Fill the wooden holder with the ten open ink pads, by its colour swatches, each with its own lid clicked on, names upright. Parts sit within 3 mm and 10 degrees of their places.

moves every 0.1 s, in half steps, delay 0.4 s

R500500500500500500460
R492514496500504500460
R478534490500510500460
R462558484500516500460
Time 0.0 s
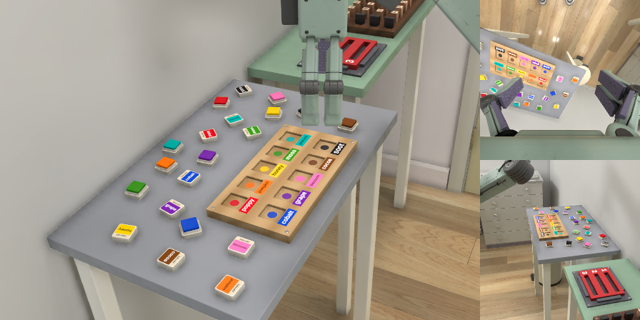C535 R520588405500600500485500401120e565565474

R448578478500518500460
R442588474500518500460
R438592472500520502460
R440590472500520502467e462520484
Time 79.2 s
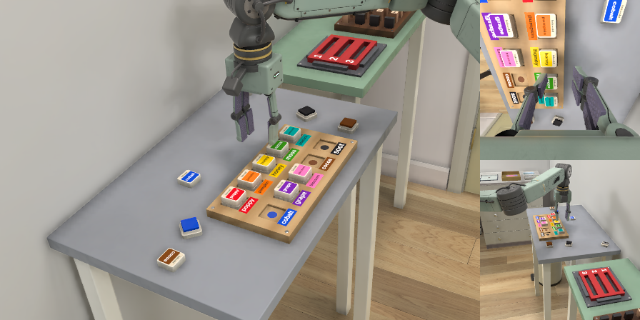C535 R494639467501600500414501552049e581588489

R424512476
R438516480502502502500
R460514488502502502500
R476510492
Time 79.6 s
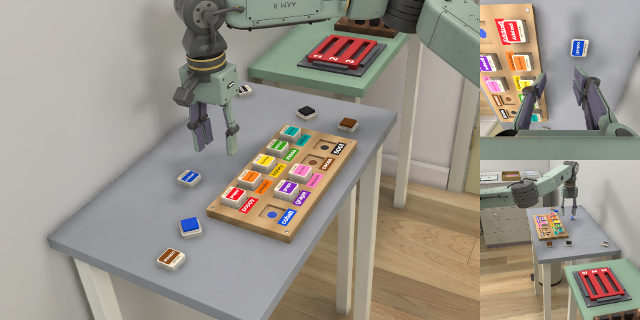C535 R475639460501600499416501553049e562589482

hold
hold
hold
R500500500
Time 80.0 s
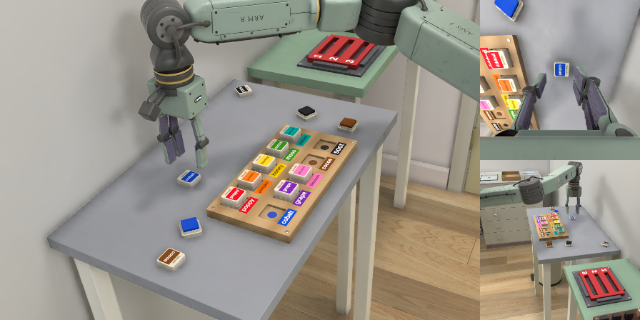C535 R466642457501600500416500555049e553590477

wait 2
R500520500
R500540500500502500500
R500544500
R500536500500502500474
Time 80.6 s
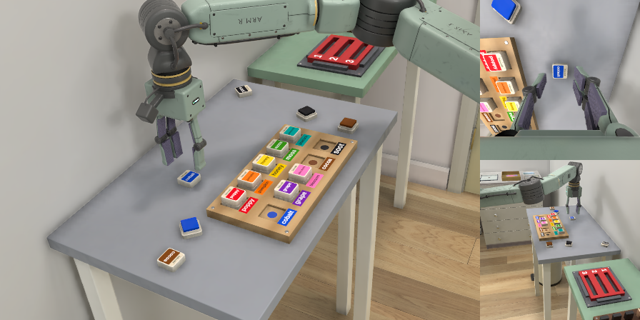C535 R465642457500600500416500555049e553590477

R500522500500500500500
R500512500
hold
hold
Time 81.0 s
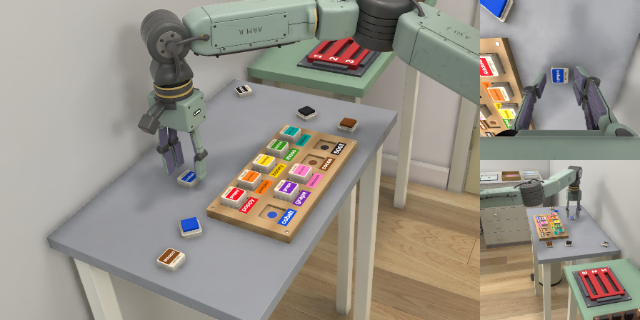C535 R465648457500600500417500555049e553593477

hold
hold
hold
R500478500
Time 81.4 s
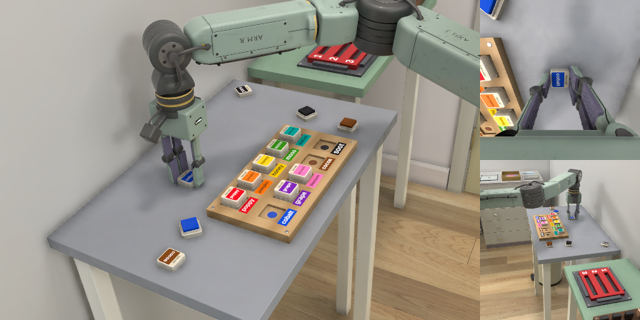C535 R465652457500600500417500555032e553594478

R500456498500502500500
R502442484500512500500
R506448466500524500500
R508462446500532500500
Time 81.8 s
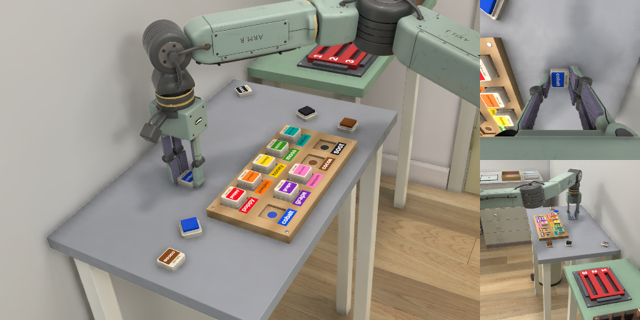C535 R465652457500600500417500555032e553594478

R510478432500536500500
R510492428500536498500
R510498430498536500500
R510500428498538500500
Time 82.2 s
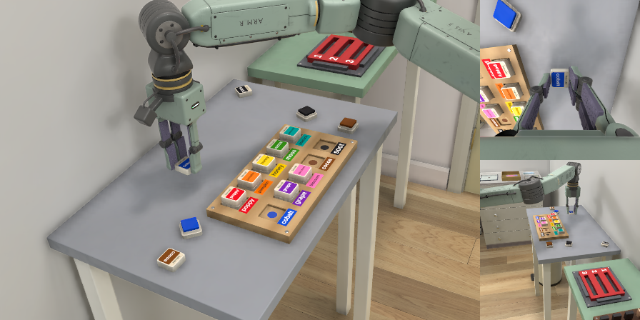C535 R466640453500600500424499565032e553588476

R510500428500538500500e484496486
R510500438500536500500
R508500452498534500500
R504500468498530500500
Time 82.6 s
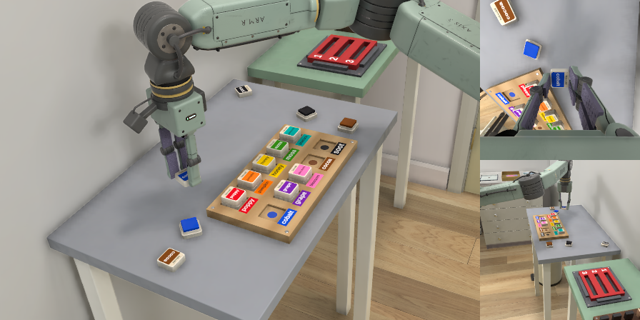C535 R468638438500600500444500583032e550585473

R502500482500520500500
R500500492500510500500
hold
hold
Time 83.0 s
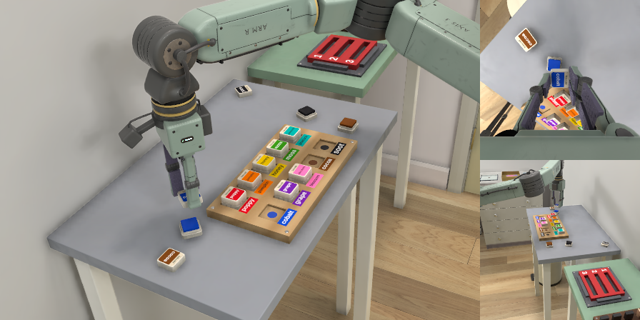C535 R470638426500600500464500593032e548584471

hold
hold
R496516500
R490534498
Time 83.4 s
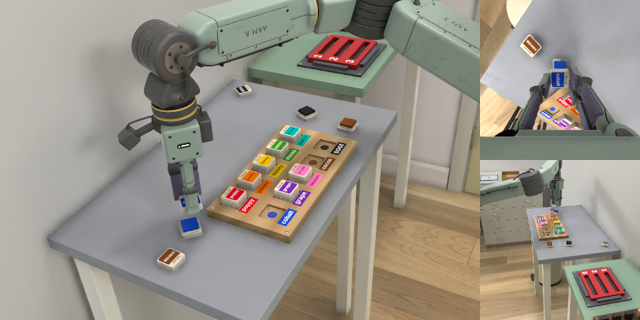C535 R470638424500600500473500596032e547583470

R490540496
R494534498
R500526500
R500518500
R500516500
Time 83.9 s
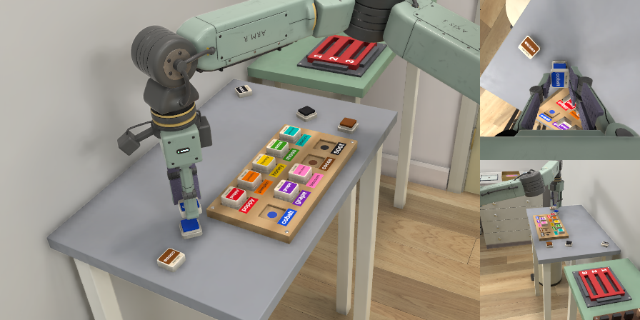C535 R469643423500600500473500596032e546586470

R500514500
R500518500
R500524500
R500534500
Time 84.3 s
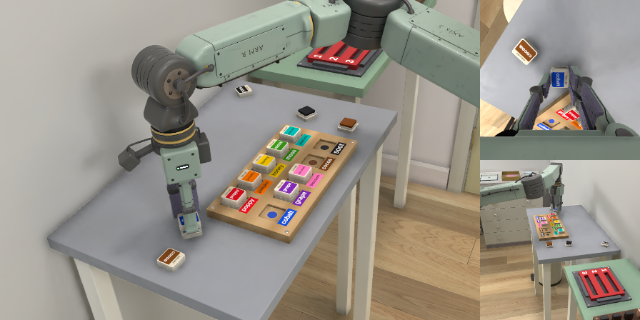C535 R468648423500600500473500596032e546588470

R500542500500500498500
R500544500
hold
hold
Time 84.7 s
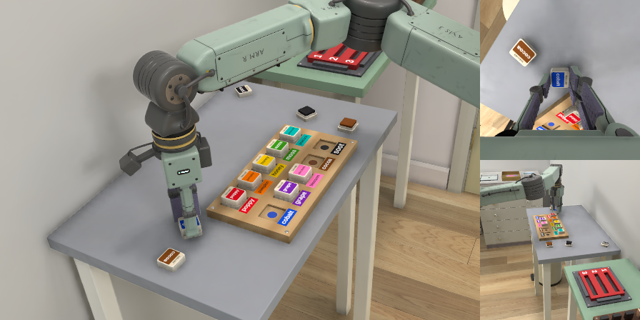C535 R468649423499600500473500596032e545589470

R500498500
R502458502500498498500
R516434502500486500500
R536436504500474500500
R552466506500466500500
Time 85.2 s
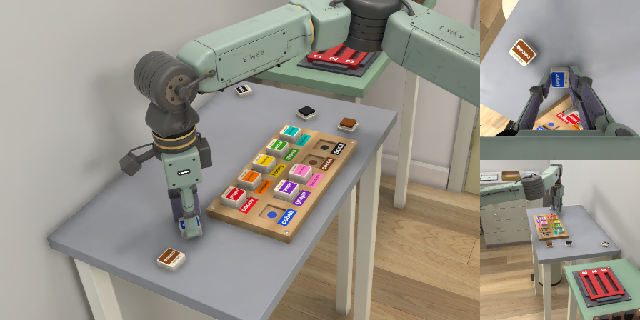C535 R468649423500600500473500596032e545589470

R566484508500462498500
R574492508500460498500
R572496508500460498500
R570502508500460498500
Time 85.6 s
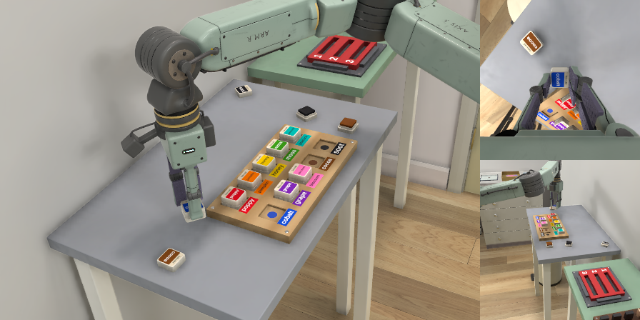C535 R473639424499600500461500592032e551584473

R572504508500460498500
R562502506498462498500
R550502506498462498500
R532504504500470498500
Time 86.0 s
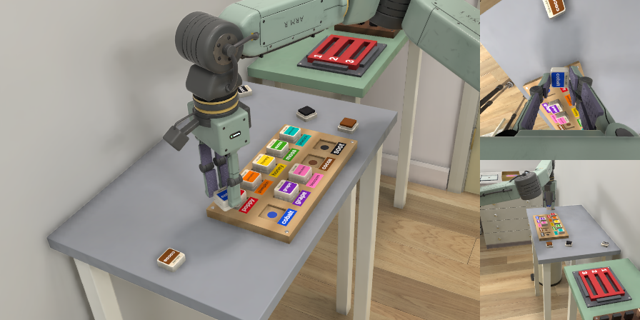C535 R488637426500600501436499577032e562584480

R516504502500478500500
R506502500500488500500
hold
hold
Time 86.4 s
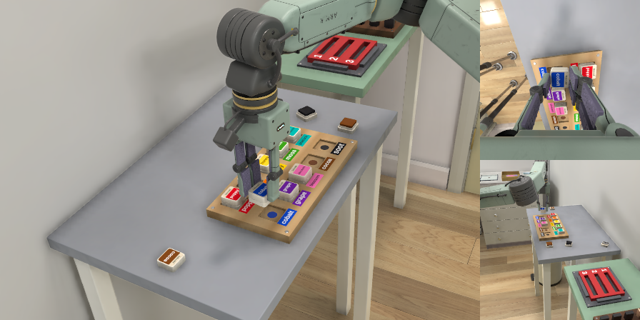C535 R500638427500600500418500557032e570586485

hold
hold
R500516500
R500532500
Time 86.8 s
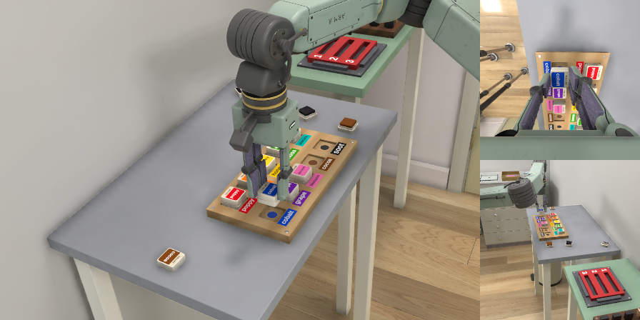C535 R502638427500600500414500550032e570587485

R500534500
R500526500
R502518500
R500514500
R500512500
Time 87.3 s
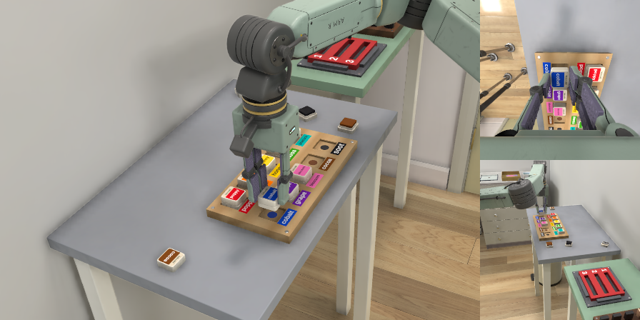C535 R502642427500600500414500550032e570589486

R500510500
hold
hold
R500502500500500500510
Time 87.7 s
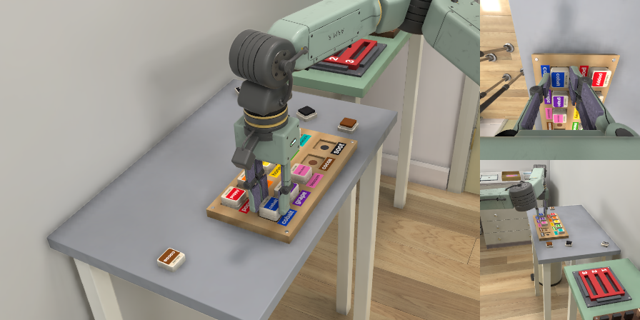C535 R502646427500600500414500550032e570590486

R500502500500500500509
R500500500
R500494500
R500478500
R496462498
R480464490
R460476480500502500508
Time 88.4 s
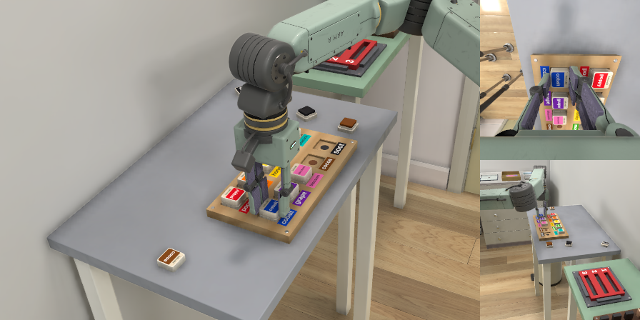C535 R502646427500600500414500550032e570590486

R438488468
R424494460500502500500
R414498455
R412500453
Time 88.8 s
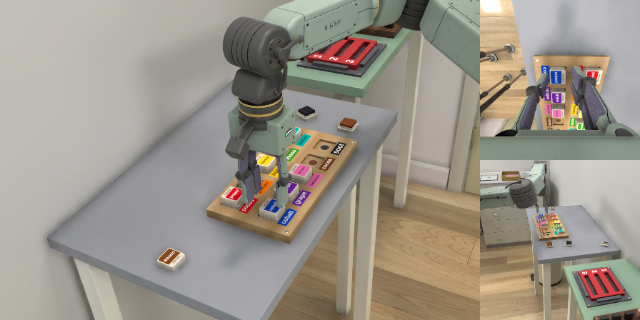C535 R498640425500600500414500551042e566587483

R412504453500502502500
R414508455
R426512462500502502500
R442514470500502502500
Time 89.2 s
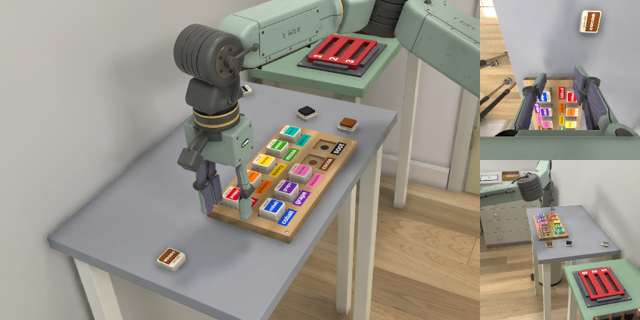C535 R483639417501600500414501552049e554586476

R462514480500502502500
R480512488
R490506496
hold
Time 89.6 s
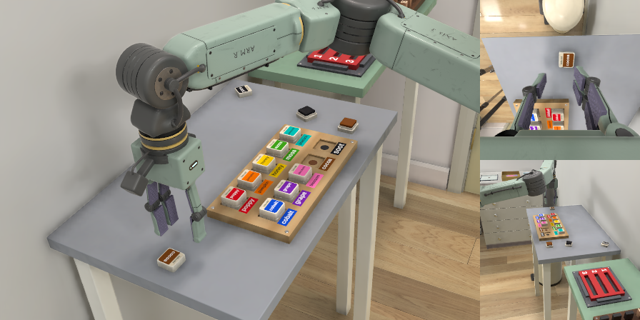C535 R465641408501600500415501553049e537587461

hold
hold
hold
R500520500
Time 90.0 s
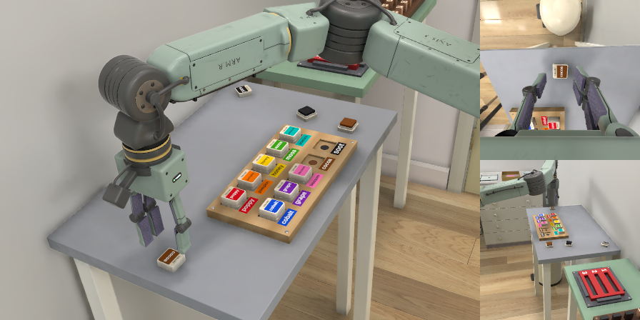C535 R462642406500600500415500553049e535588459

R500538500
R500544500
R500536500500500500474
R502524500
R500510500
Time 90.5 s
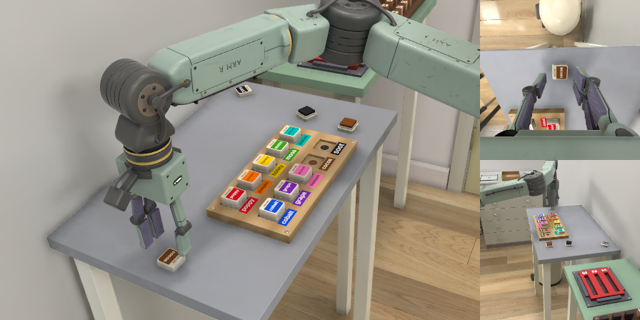C535 R462646406500600500415500553049e535590460

hold
hold
hold
hold
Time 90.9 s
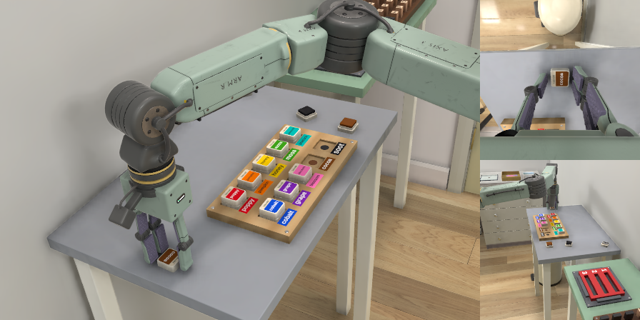C535 R462651406500600500415500553037e535592460

hold
R500478500e500494498
R504456502500502500500e504486500
R518442518500514500500
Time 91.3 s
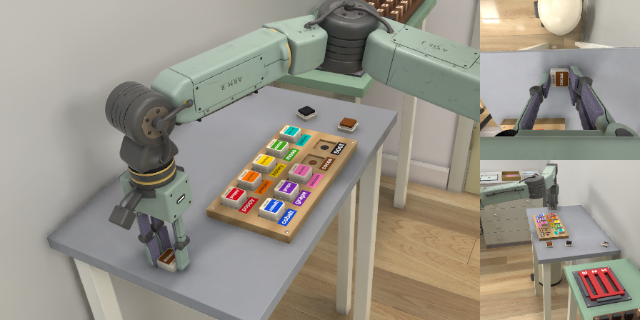C535 R462652406500600500415500553032e535593460

R534444536500526500500
R554462558500534500500
R568478572500536498500
R574492578500536498500
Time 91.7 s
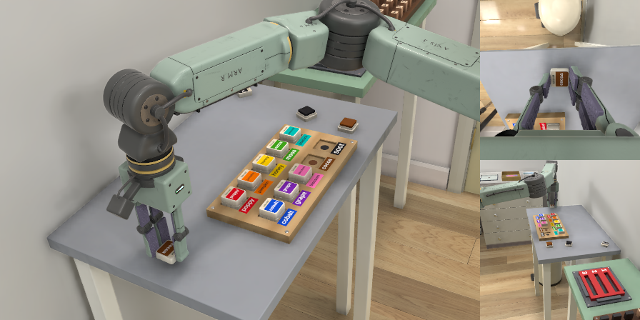C535 R463646407500600500416500555032e535591460

R574498578500538498500
R574500578500538498500
R574500578500538498500
R576500578500538498500
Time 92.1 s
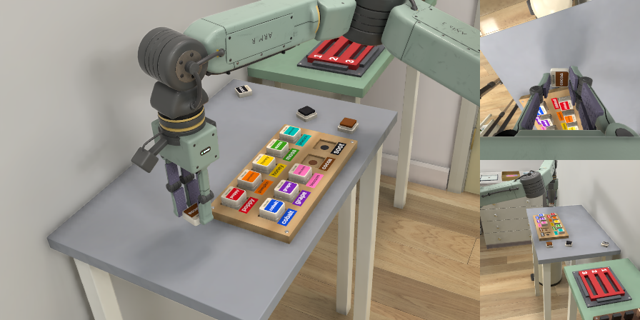C535 R477638422499600500435499576032e551585473

R574502578500538498500
R574502578500536498500
R577500580500536498500
R574500578500538500500
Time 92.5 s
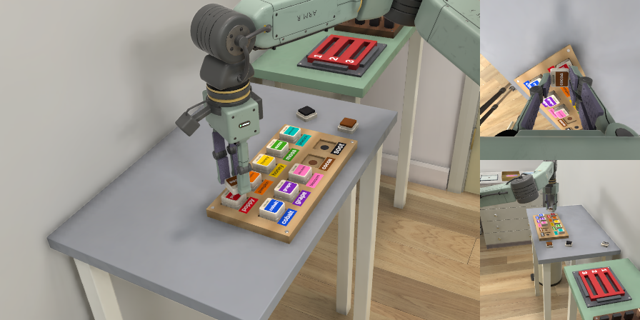C535 R491638436499600500455499589032e565584482

R574500578500538500500
R574500578500536498500
R577500580500538498500
R574500578500538498500e590508497
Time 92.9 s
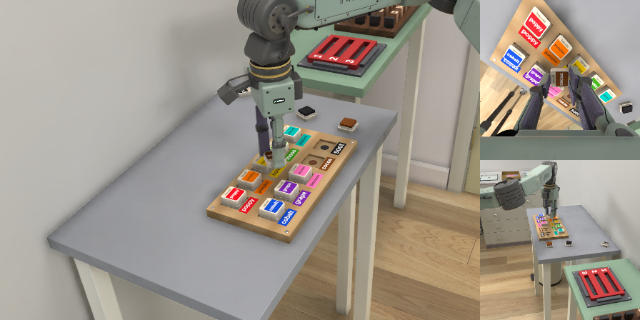C535 R509638454500600500485500599032e592583490

R574500578500538500500
R574500578500538500500
R572500576500536498500
R564500568500538498500
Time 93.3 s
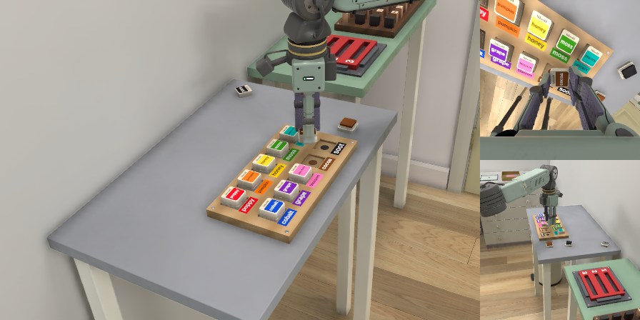C535 R525638471500600500512500599032e613584490

R550500552502536498500
R532500534502528500500
R518500520500518500500
R508500510500510500500
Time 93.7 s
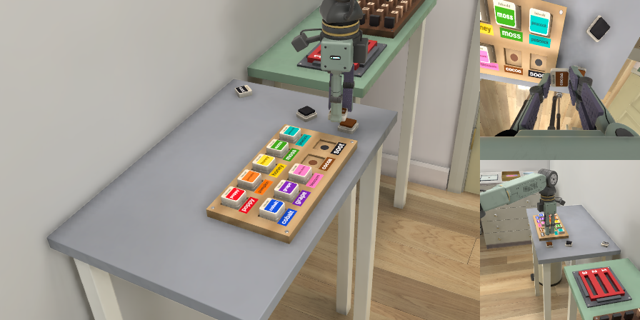C535 R540638486500600499539501592032e630585487

hold
hold
hold
hold
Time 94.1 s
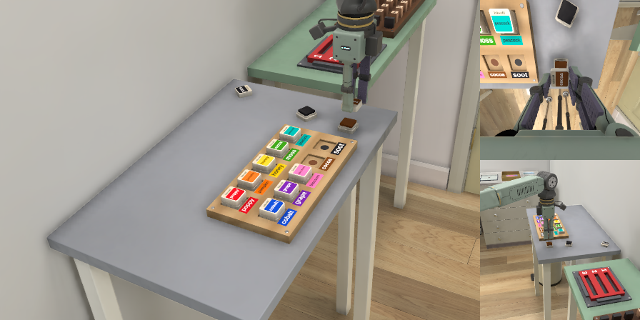C535 R544638491500600500552501585032e634585486

R494518502
R490534504
R492540504
R496534502500502500500
R498526500
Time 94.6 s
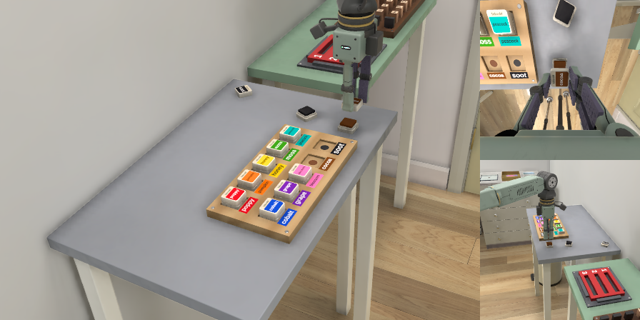C535 R544638492500600500553500585032e634585486

R498520500
R500514500
R500512500
R500516500
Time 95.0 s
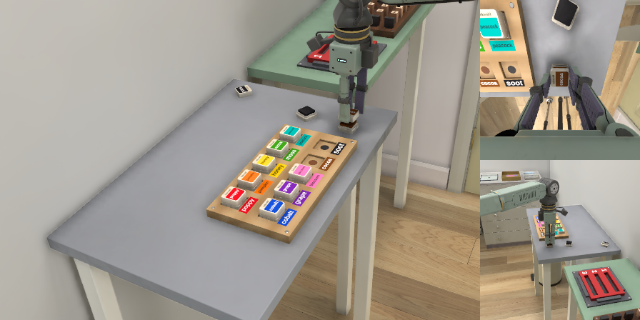C535 R543645492500600500553500585032e633588487

R500522498
R500530498
R500538500
R500538500
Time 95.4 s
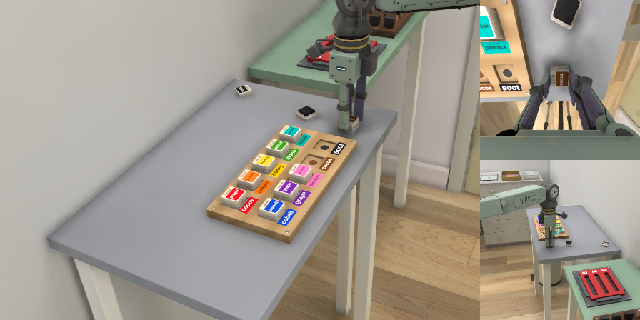C535 R543649492500600500553500585032e633589487

hold
hold
R500496500
R498458498
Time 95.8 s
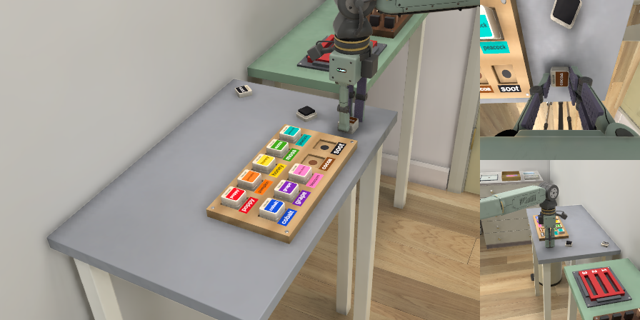C535 R543649492500600500553500585032e633590487

R494436492500512500500
R492440486500526500500
R486466480500534500500
R482484476500536500500
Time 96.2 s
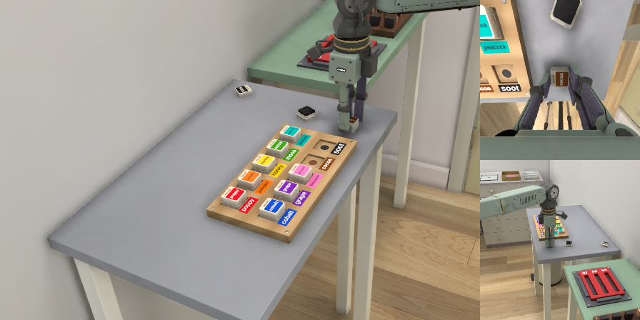C535 R543646492500600500553500585032e633588487

R482492472500536500500
R482498472500536500500
R480500472500536500500
R482500472498536500500
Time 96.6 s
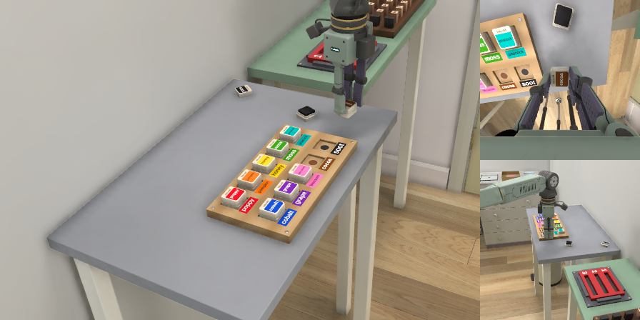C535 R540638488500600500571500571032e630581486

R482500472498536500500
R480500472500536500500e480490502
R480502472500538500500e478506508
R482502472500536500500e478518512
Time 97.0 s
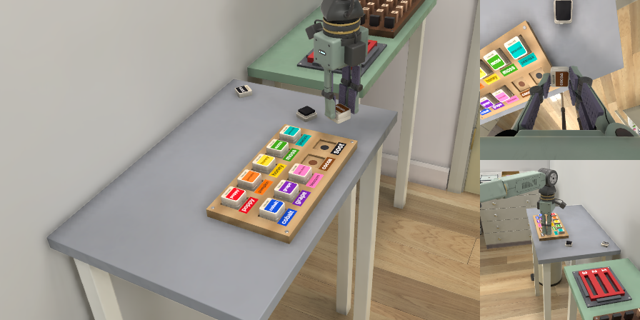C535 R537637483500600500585500552032e627578486

R482500472500536500500e478508508
R482500472500536500500e478494502
R482500472500538500500e476502504
R480500472500538500500e474516510
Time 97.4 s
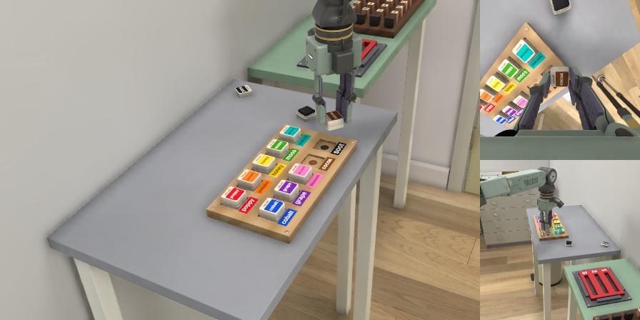C535 R532638476500600500597500524032e622577487

R480500472500536500500e474510508
R482500472500536500500
R482500472500536500500
R480502472500538502500e474500502
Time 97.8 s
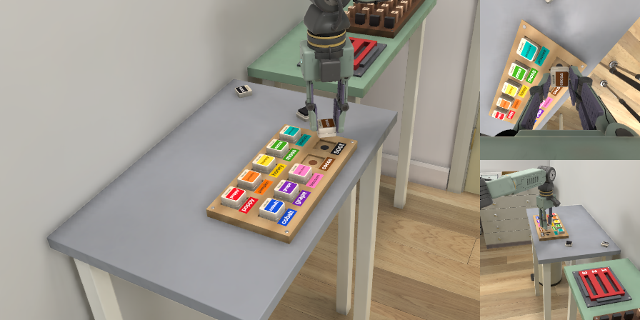C535 R529637471500600500600500500032e618577488

R484502478500536502500e476520508
R488504482500536500500e482514506
R492504488500530500500
R496502492500520500500
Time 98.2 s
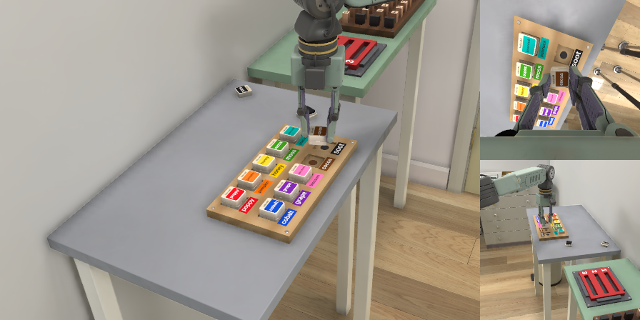C535 R524637464500600500596500471032e611577488

R498500496498510500500
hold
hold
hold
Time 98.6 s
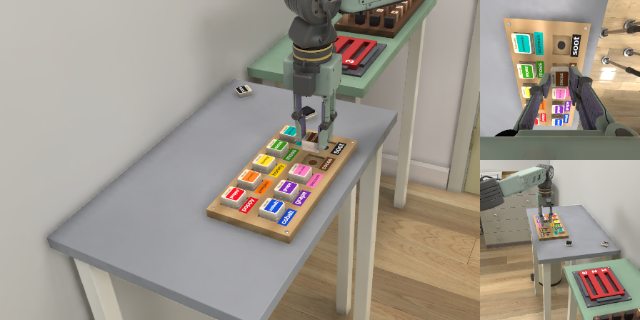C535 R522638462500600500587500451032e608578489

hold
R500516500
R500530500
R500534500
R500526500
